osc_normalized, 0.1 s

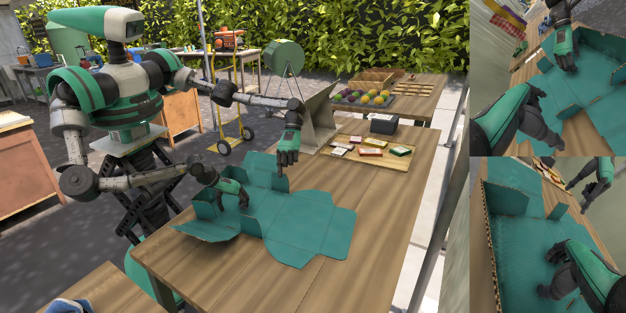R 492 -42 17, 1 -1 -100, 72 70 0, 54, tips 12 10 124, 21 78 125, 4 79 125, -13 84 122, -27 86 109. L 629 129 113, 5 0 -100, -3 100 0, 68, tips 15 11 123, 15 -101 125, 6 -44 74, -10 -40 66, -22 -39 60. Base. Camera 944 -679 618, -49 74 -46, 86 51 -9

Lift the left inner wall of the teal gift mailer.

[0.000, 0.000, 0.000, 0.000, 0.000, 0.000, -0.16, 0.000, 0.000, 0.000, 0.000, 0.000, 0.000, 0.000, 0.000, 0.000, 0.000, 0.000, 0.000, 0.000, 0.000, 0.000, 0.000, -0.001, -0.005, 0.000, -0.004, 0.000, -0.21, 0.000, 0.000, 0.000, 0.000, 0.006, 0.002, 0.003, 0.000, -0.006, 0.000, 0.000, 0.000, 0.000, 0.000, 0.000, 0.000, 0.000, 0.000]
